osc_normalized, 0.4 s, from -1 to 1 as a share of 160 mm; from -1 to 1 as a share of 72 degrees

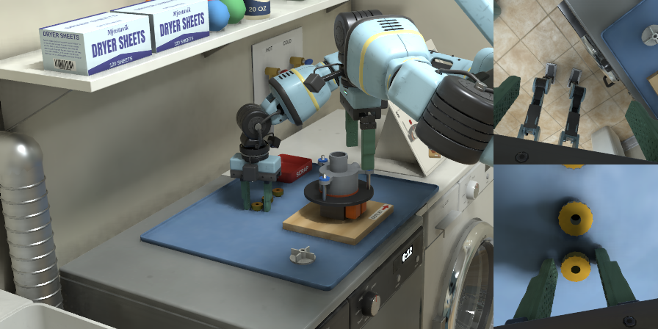R 572 -480 19, 0 0 -100, -90 43 0, 40. L 432 -20 306, 0 0 -100, 0 -100 0, 110. Base. Camera 735 1301 794, -8 -93 -35, -99 10 -5

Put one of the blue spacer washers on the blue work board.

[-0.041, 0.044, 0.189, 0.000, -0.001, 0.062, 0.27, 0.000, 0.000, 0.000, 0.000, 0.000, 0.000, -1.00, 0.000, 0.000, 0.000]
